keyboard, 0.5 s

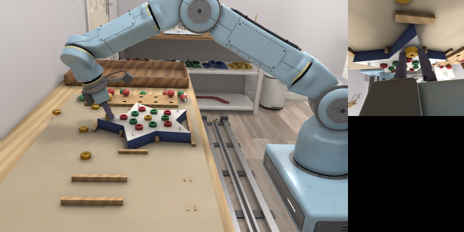R -174 355 854, 34 93 14, -37 0 93, 23. Base. Camera 1181, 1 38 92, 100 -3 0

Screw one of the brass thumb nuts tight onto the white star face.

> a10 w3 e60 x23
